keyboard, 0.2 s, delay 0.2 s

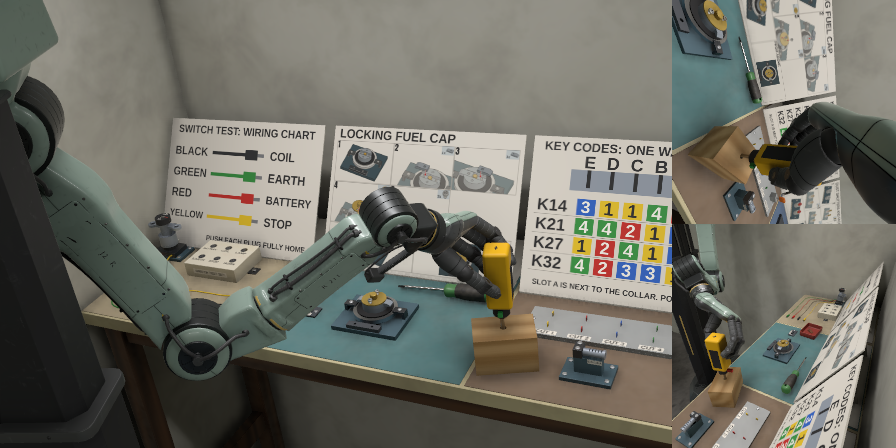R 136 782 1231, 63 77 -13, 19 1 98, 36, tips 21 29 148, 27 84 150, 5 83 149, -16 82 146. Camera 949, -7 46 88, 99 16 0

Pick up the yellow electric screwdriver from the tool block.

> a6 r38 w5 x15
